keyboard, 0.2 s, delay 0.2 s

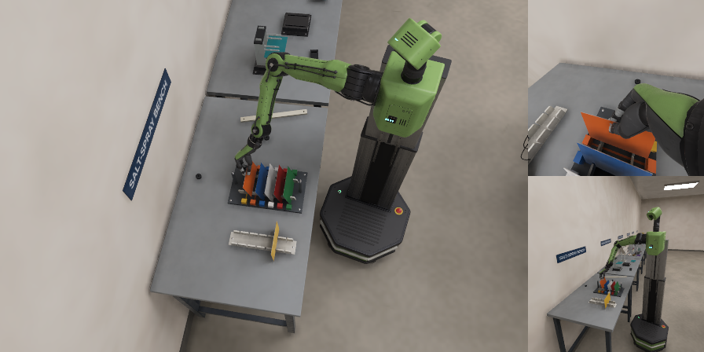R -211 1737 898, 13 80 -58, -96 24 12, 0, tips 15 41 124, 21 53 126, 4 53 125, -13 51 122. Base. Camera 1881, -7 89 45, 100 8 0

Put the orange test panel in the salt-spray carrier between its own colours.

> d4 f9 w2 k1
